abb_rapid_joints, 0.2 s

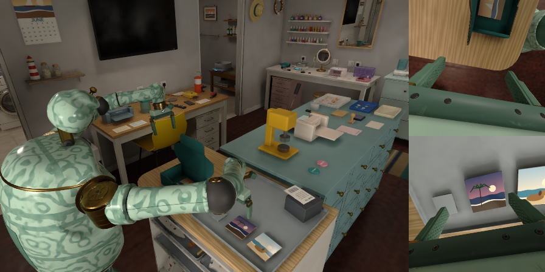R joints 111 51 -121 93 114 -75 61, 537 -321 106, 15 1 -99, 0 -100 -1, 110. L joints 111 36 -97 65 145 -110 -26, 588 248 262, 1 -18 -98, -100 2 -1, 110. Torso joints 347. Base. Camera -107 -844 844, 60 67 -44, 73 -68 -3
T_ROB_R: MoveAbsJ [111.2,50.8,-121.3,93.0,114.1,-74.5,61.2], vmax, fine, tool0;
T_ROB_R: g_MoveTo 110.0;
T_ROB_L: MoveAbsJ [111.2,35.8,-97.4,65.5,144.6,-110.1,-25.9], vmax, fine, tool0;
T_ROB_L: g_MoveTo 110.0;
Set_torso [346.8];
Set_base [0.0,0.0,0.0];

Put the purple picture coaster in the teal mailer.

T_ROB_R: MoveAbsJ [110.9,53.0,-121.0,91.8,114.2,-75.1,58.2], vmax, fine, tool0;
T_ROB_L: MoveAbsJ [111.2,35.8,-97.4,65.3,144.6,-110.2,-26.0], vmax, fine, tool0;
